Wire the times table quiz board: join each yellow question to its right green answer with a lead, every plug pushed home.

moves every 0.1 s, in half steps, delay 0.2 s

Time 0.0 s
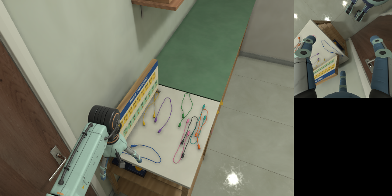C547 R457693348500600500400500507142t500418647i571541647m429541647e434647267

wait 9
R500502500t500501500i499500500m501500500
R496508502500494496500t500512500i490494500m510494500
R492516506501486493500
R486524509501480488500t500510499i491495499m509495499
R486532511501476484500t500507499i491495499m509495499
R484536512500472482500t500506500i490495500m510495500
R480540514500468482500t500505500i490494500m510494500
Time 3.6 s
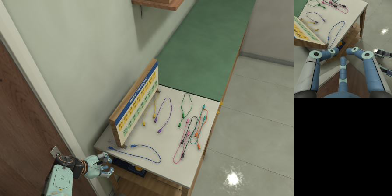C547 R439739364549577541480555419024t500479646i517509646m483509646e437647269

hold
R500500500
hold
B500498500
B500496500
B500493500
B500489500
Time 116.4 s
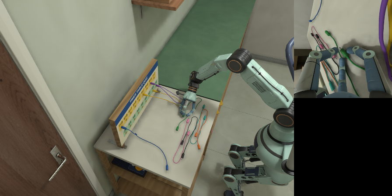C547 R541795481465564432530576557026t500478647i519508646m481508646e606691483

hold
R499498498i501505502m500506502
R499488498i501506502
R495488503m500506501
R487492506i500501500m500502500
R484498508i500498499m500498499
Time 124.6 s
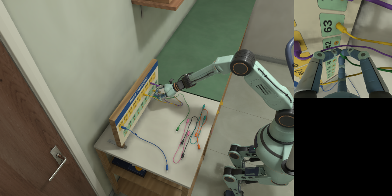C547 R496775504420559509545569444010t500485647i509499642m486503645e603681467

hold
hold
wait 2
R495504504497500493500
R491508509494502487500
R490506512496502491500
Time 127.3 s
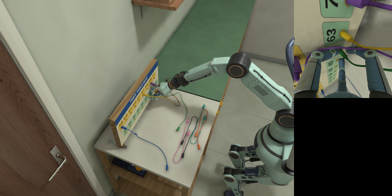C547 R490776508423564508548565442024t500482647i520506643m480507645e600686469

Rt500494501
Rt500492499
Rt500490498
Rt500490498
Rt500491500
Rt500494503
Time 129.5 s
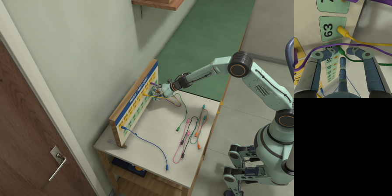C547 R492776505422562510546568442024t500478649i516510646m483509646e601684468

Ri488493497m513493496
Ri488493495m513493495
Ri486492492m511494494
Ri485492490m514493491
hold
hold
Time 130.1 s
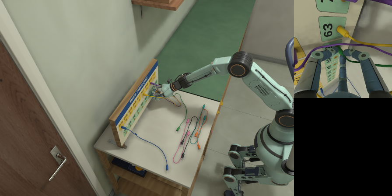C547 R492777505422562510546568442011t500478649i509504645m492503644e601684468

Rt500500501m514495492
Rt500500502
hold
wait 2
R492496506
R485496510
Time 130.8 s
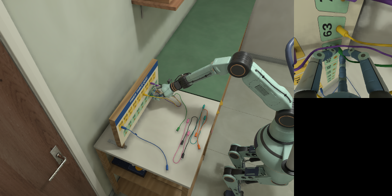C547 R492777505422562510546568442010t500478651i508503644m493502644e601684468

R480496510
R475498512t500498501m513492492
R470498517t500499500m513492492
R472496516
R473498513
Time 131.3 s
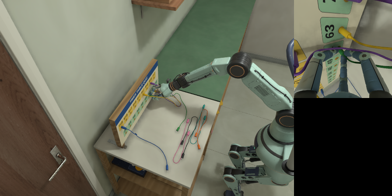C547 R490776506422562510546567442011t500480650i509507645m494507644e600686468

hold
R475500512
hold
hold
R493500503t500498497i503497500m494497501
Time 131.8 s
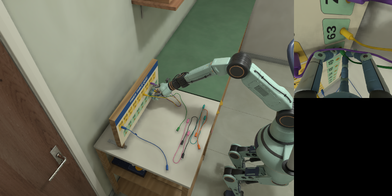C547 R490776507422562510546567442013t500483649i509511645m494511644e600686468

R507500497t500494497i511502502m485503503
R507500497i513502502m483504503
Rt500496498i512501502m485502502
R505498497i503500500m496499500
R507498497t500498500i498499499m502498499
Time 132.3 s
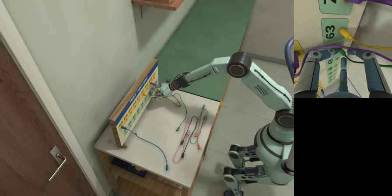C547 R491776506422562510546567442029t500478646i519512647m481513647e601685468

R515490495t500505499i489495496m511495496
R526482494t500513496i481490491m519490491
R539474490t500500502i501501501m500501501
R549470483t500500501i498499500m503499500
R557468475t500493504i510506505m491505505
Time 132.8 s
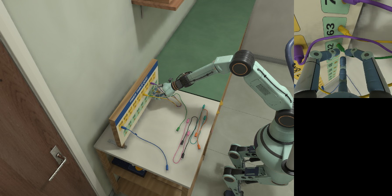C547 R495774505422561510546568442008t500485643i509505642m490505642e603681467

R560470469
R559474467t500497501m494503502
R559474465
R551476468
R543480475
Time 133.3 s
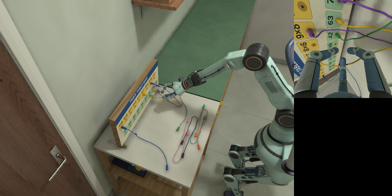C547 R511765497422561511545568442027t500478647i518511647m482510647e614669461

R532486480
R523490487
hold
R502500499
hold
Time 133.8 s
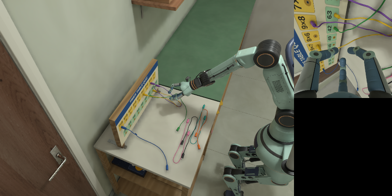C547 R521761492422561510545568442028t500478647i519511647m481511647e623661456

hold
R503502496501492502500
R505504491504484503500
R505508487506478504500
R507512483508472503500
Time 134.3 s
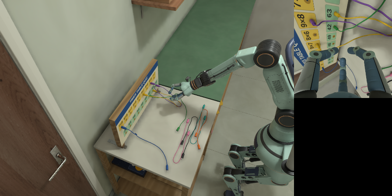C547 R521761491421561508547568444028t500478647i519511647m481511647e623661457

R510514480510468502500
R510516480511464504500
R510514480509464505500
R510514480509464505500
R509514478511464504500
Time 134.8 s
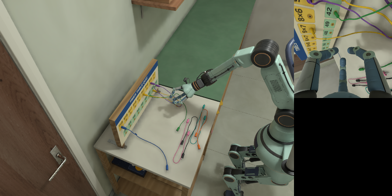C547 R523765486419558490558574466028t500478647i519511647m481511647e622663460

R507514479511464504500
R508514480511464504500
R508514480509464505500
R509514478509462505500
R508514480511464504500
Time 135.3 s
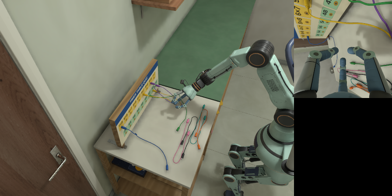C547 R526768480424558470562578494028t500478647i519511647m481511647e619666464

R508514480511464504500
R509514478511464504500
R507514479511464504500
R507514479508464503500
R507514479509464505500
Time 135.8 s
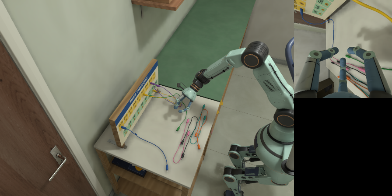C547 R528772473436559451556580522028t500478647i519511647m481511647e615671468

R507512479511464504500
R507512479511464504500
R507516479511466504500
R502526477508470503500
R498534479505478502500
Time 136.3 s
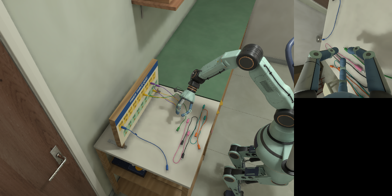C547 R531776467452562438541578547028t500478647i519511647m481511647e611675470

R498538483503488501500
R497532488
R497518495
hold
R500500500
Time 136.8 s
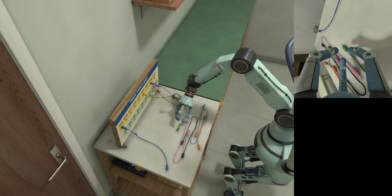C547 R531784462461564434533577555028t500478647i519511647m481511647e606681471

hold
R499502498
R498506492500498500500
R497510484
R492518475500498500500
R491524467
R491526471500498500500
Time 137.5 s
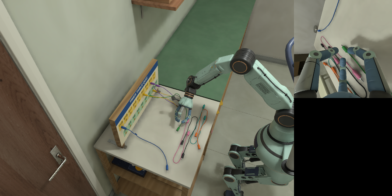C547 R530786461461564434533577555028t500478647i519511647m481511647e605682471

R495528480
R497524488
R497518495
R497514499
R500512500
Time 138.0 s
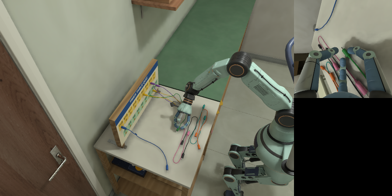C547 R529793454462564433532577555028t500478647i519511647m481511647e601686469

R500508500
hold
Rm500503500
Ri501504501m500504501
Rt500507500i491497501m509498501
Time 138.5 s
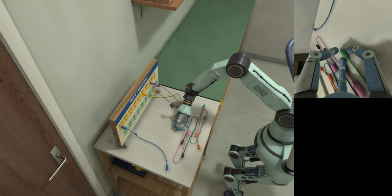C547 R528794454462564433532577555026t500478647i518508646m481508646e600687470

Ri487495496m513495496
Rm511496496
Ri492497496m508497496
Rm507499498
Ri493499498
hold
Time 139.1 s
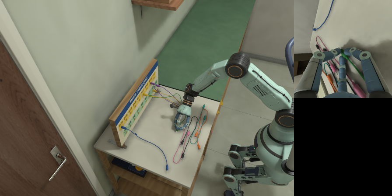C547 R528795454462564433532577555012t500485647i512504645m487505645e599687470

hold
hold
hold
Ri483493490m517493490
hold
Ri484495491m516495491
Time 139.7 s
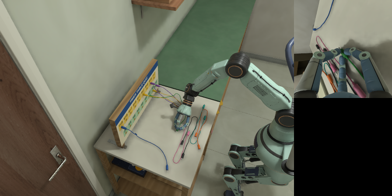C547 R528795454462564433532577555012t500485647i512504646m487505646e600687470

Ri485498492m515498492
hold
Rt500499500m515499493
hold
hold
hold
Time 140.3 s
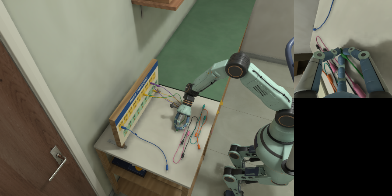C547 R528795454462564433532577555010t500484647i511501645m488501645e600687470

R500480500
R498460501502502499500
R491450504504512500500
R481452507507524501500
R475458508509530500500
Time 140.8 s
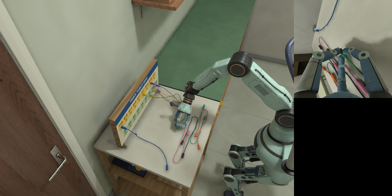C547 R528789454461565435533576556010t500484647i511501645m488501645e601684469

R472464507508532498500
R469466509509536500500
R471468509509536500500
R470466508509536500500
R469466509507536501500
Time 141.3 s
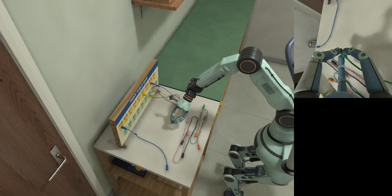C547 R520779457444569454549572549010t500484647i511501645m488501645e608674462

R469466509505536502500
R468466511505536502500
R468466511504536503500
R467466509502536504500
R467466509502536504500
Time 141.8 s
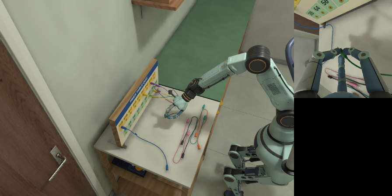C547 R512770460432570479562570534010t500484647i511501645m488501645e613667454

R467466509501536502500
R467466509499536503500
R467466509498536505500
R467466509498536505500
R467466509495536504500
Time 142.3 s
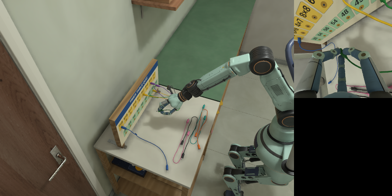C547 R503761464427568503568572511010t500484647i511501645m488501645e615664449

R467468509495536504500
R468466511494536505500
R468468511494534505500
R464472513494532505500
R453488518495524504500
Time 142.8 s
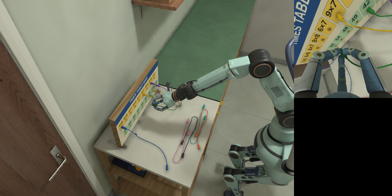C547 R494752467429566524565575485010t500484647i511501645m488501645e613665445

R445504524497514504500
R451510522498508501500
R466510517
R484506508501500502500
hold
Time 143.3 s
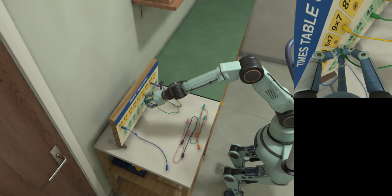C547 R482751472432566533560575472010t500484647i511501645m488501645e604673445

hold
hold
hold
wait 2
R496504506499502498500
R491508509497504495500
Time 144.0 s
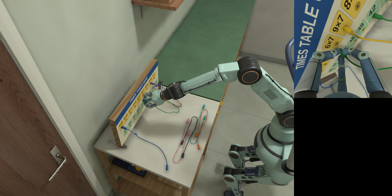C547 R481752473432565533559576472010t500484647i511501645m488501645e602675445

R488506508
R489500505
R492500506
R492500506
R491500504
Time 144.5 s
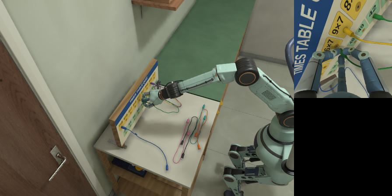C547 R479753474434567533560574470010t500484647i511501645m488501645e600677445

R488500503
R489500505
R487498506
R491498504
hold
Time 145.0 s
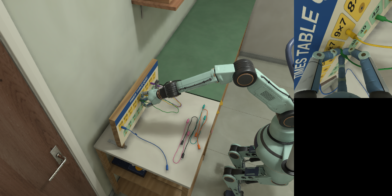C547 R476753475434567533560574470010t500484647i511501645m488502645e598679446

hold
Rt500497500i507504499m493504499
hold
Ri507504499m492504499
Ri507505500m492505500
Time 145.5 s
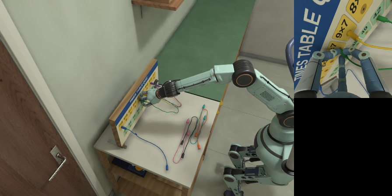C547 R475753476434567533560574470012t500483647i513502644m488503644e597680446

Rt500498500i503502501m497502501
Ri500501501m500501501
Rm502499501
Rt500499501
hold
Rt500500501
Rt500500501
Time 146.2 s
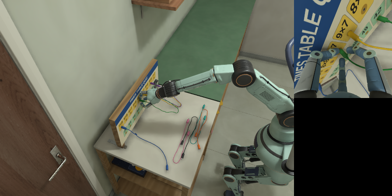C547 R475753476434567533560574470024t500481647i519507644m481508645e597680446

Rt500499501
R502502499
R510502493501500502500t500498501
R516502488t500498500
R515500490501500502500t500500499i499501501m501501501
Ri498502501m502501501
Ri498502502m502501502
